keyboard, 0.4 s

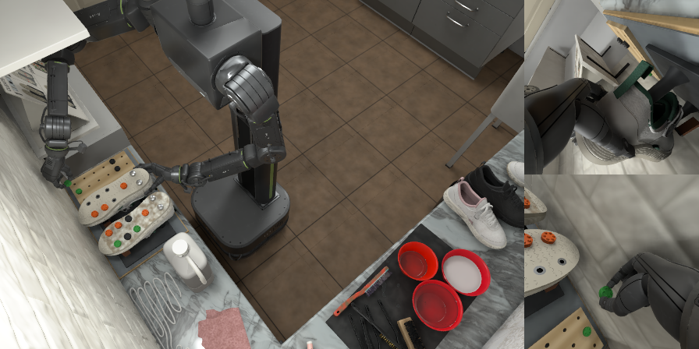R -635 1066 568, 2 100 1, -48 2 -88, 8, tips 12 25 104, 13 54 105, 6 37 53, -8 34 48, -18 34 44. L -423 1142 606, -78 -7 -62, 62 1 -78, 69, tips 12 7 104, 18 -73 105, 4 -77 105, -10 -78 102, -23 -76 91. Base. Camera 1271, 0 87 49, 100 0 0

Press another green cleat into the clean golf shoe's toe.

R> d47 f8 s48 i1 q11 l1 x8 ring -1 1 -1 little 0 1 -1 L> x15
